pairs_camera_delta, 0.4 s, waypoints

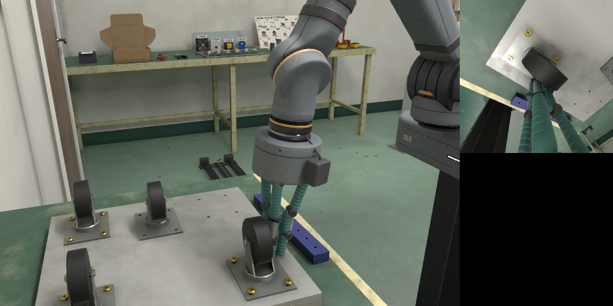R 71 159 672, -9 93 34, -98 -2 -20, 14. Base. Camera 1215, -2 -93 -36

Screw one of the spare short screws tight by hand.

position x=+1 y=+1 z=-2 rotation rx=-0.3 ry=+8.3 rz=+3.2 grip=-14 | base forward=+0 left=+0 turn_left=+0.0
